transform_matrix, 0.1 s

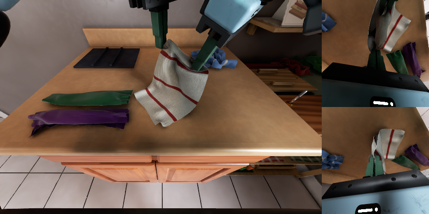R 471 -87 1041, 27 22 -94, -75 66 -6, 3. L 543 0 1061, 6 -6 -100, -74 67 -9, 2. Base. Head 0 49. Camera 236 0 1157, 66 0 -75, 0 -100 0
right matrix: -0.601 -0.752 0.271 0.471 -0.723 0.656 0.218 -0.087 -0.342 -0.065 -0.938 1.041; gripper: 0.003
left matrix: -0.671 -0.739 0.063 0.543 -0.741 0.668 -0.063 0.000 0.005 -0.089 -0.996 1.061; gripper: 0.002
base: 0.000 0.000 0.000
head: 0.001 0.848

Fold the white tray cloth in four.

right matrix: -0.502 -0.825 0.259 0.483 -0.793 0.559 0.242 -0.088 -0.345 -0.084 -0.935 1.049; gripper: 0.005
left matrix: -0.576 -0.814 0.072 0.545 -0.817 0.571 -0.081 0.009 0.025 -0.105 -0.994 1.070; gripper: 0.000
head: 0.003 0.848
